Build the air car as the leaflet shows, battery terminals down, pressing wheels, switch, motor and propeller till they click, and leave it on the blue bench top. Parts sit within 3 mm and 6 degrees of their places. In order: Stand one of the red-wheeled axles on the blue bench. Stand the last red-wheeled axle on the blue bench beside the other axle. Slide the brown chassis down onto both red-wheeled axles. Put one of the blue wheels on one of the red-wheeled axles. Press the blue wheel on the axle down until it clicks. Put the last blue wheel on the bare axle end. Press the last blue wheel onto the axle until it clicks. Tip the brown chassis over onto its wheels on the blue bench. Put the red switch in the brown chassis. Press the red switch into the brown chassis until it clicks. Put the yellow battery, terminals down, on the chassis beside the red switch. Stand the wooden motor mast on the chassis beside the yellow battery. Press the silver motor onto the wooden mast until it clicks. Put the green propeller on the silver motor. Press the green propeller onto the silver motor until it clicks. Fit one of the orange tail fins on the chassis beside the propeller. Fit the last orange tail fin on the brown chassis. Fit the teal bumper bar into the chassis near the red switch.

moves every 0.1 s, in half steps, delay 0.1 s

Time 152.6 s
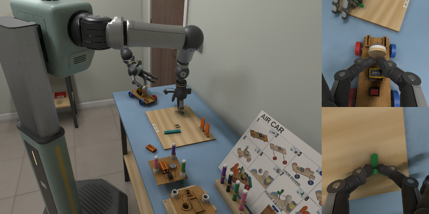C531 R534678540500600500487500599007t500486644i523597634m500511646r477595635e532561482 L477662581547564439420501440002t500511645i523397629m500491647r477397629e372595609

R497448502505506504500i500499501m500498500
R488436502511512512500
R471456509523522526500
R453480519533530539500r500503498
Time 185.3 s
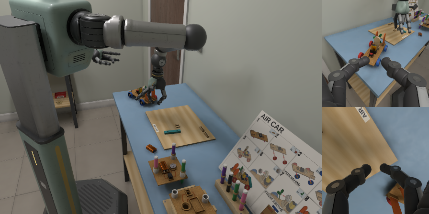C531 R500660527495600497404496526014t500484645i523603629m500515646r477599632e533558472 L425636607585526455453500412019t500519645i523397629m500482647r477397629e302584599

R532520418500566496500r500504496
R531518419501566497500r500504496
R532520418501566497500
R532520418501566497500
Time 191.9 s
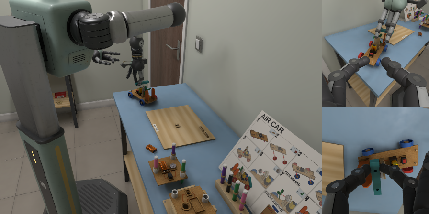C531 R471648568500600499445501584012t500484645i523589640m500514647r477587641e515546518 L425636608585526455453500411019t500519645i523397629m500482647r477397629e302584599

R445518595503486501500
R453552581503486501500
R470578553502490499500e435548548
R487588521502494499500e459552525
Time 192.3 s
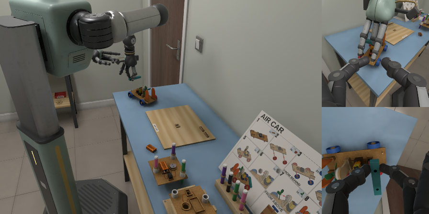C531 R459653589500600500437500578012t500484645i523590640m500514647r477587641e498551535 L425636608585526455453500411019t500519645i523397629m500482647r477397629e302584599

R498578501e482554508
R504552495e495546498
R502528495e498528497
R501508497e497506499
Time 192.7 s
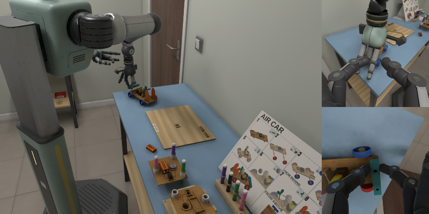C531 R458669593500600500435501576012t500484645i523590640m500514647r477587641e492562539 L425636608585526455453500411019t500519645i523397629m500482647r477397629e302584599

Re497502502
hold
hold
hold
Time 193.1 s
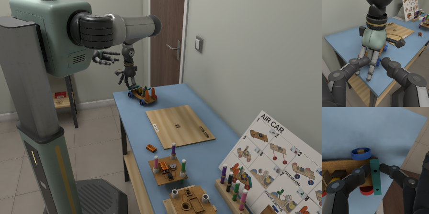C531 R457670593501600500435500576012t500484645i523590640m500514647r477587641e492563539 L425636608585526455453500411019t500519645i523397629m500482647r477397629e302584599

hold
R502498495
R502498495
hold
hold
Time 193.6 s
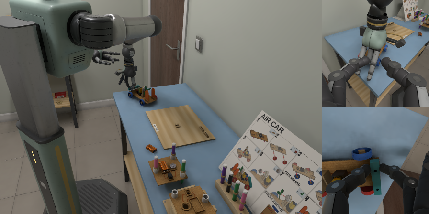C531 R458670592500600500435500576012t500484645i523590640m500514647r477587641e492563538 L425636608585526455453500411019t500519645i523397629m500482647r477397629e302584599

R503500496504500500500
R503504496506500499500
R503508496504500500500
R503510496504500500500
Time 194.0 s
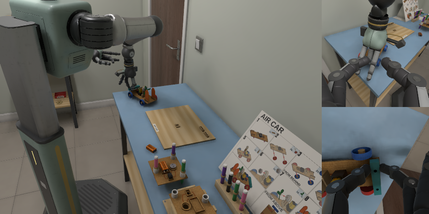C531 R458671592501600503435498576012t500484645i523590640m500514647r477587641e494563537 L425636608585526455453500411019t500519645i523397629m500482647r477397629e302584599

R503510496
R501510497
Rt500504499m500492497
hold
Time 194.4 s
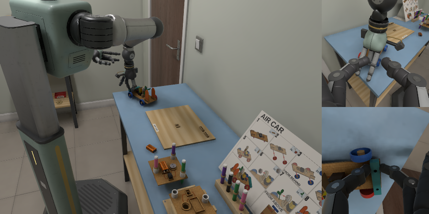C531 R458673592501600504435497576012t500484645i523590640m500514647r477587641e494565537 L425636608585526455453500411019t500519645i523397629m500482647r477397629e302584599

hold
R500500496t500503499i500503498m500495498
Rt500501500i500501499m500499500
R501502497t500499500i500501500m500501500
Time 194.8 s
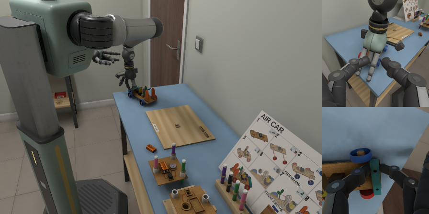C531 R458674592501600504435497576013t500483645i523590639m500513646r477587641e494565537 L425636608585526455453500411019t500519645i523397629m500482647r477397629e302584599

hold
Rt500499500i500501500m500501500
R501498497t500498500i500499500
R501490497t500495500i500499501m500503500
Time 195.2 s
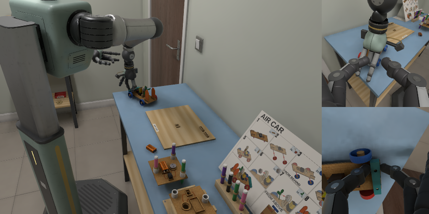C531 R458674592501600504435497576015t500483645i523590639m500515647r477587641e494565537 L425636608585526455453500411019t500519645i523397629m500482647r477397629e302584599

R501476497t500491500i500505497m500507500r500506496
R501456497t500490500i500510493m500510500r500511493
R500438496500500500500t500491500i500507495m500510500r500511492
R499418494i500507494r500509493e510446497
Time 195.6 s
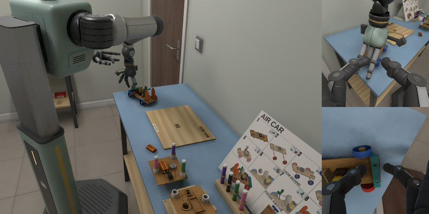C531 R458667592501600504435497576031t500474645i523594636m500523647r477595635e495562537 L425636608585526455453500412019t500519645i523397629m500482647r477397629e302584599

R498406488t500497500i500505495
R493404467i500507494r500503498
R485412444i500508493r500504496e521426479
R483426436e516430480
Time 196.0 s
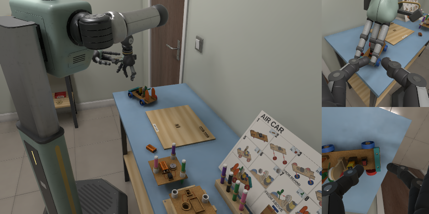C531 R457648588501600505435497576040t500470645i523598633m500528647r477599633e499550534 L425636608585526455453500411019t500519645i523397629m500482647r477397629e302584599

R484444442i500503497r500503497e514452481
R489464460e506474490
R494476476e500478496
R498490488i500503497e496488500
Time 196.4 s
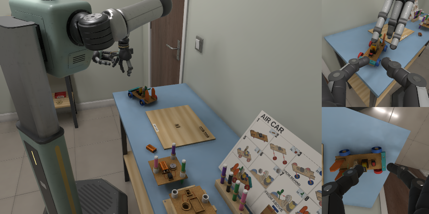C531 R454637578501600505435497576040t500470645i523600631m500528647r477602630e503538530 L425636607585526455453500411019t500519645i523397629m500482647r477397629e302584599

Re497492499
hold
hold
hold
hold
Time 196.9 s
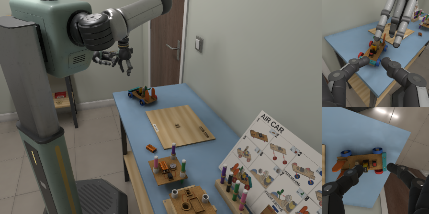C531 R454636577501600504435498576040t500470645i523600631m500528647r477602629e503536529 L425636608585526455453500411019t500519645i523397629m500482647r477397629e302584599

R498500497
hold
hold
hold
hold
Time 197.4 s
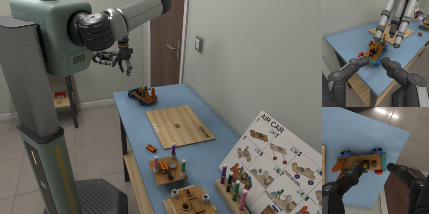C531 R453637577501600504435498576040t500470645i523600631m500528647r477602629e503536529 L425636608585526455453500411019t500519645i523397629m500482647r477397629e302584599

hold
hold
hold
hold
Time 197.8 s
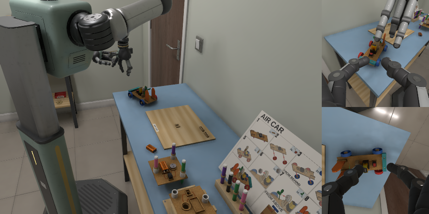C531 R453637577501600504435498576040t500470645i523600631m500528647r477602629e503536529 L425636608585526455453500411019t500519645i523397629m500482647r477397629e302584599

hold
hold
hold
hold
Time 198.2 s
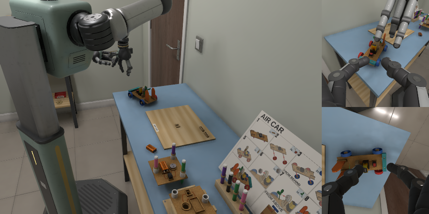C531 R453637577501600504435498576040t500470645i523600631m500528647r477602629e503536529 L425636608585526455453500411019t500519645i523397629m500482647r477397629e302584599

done
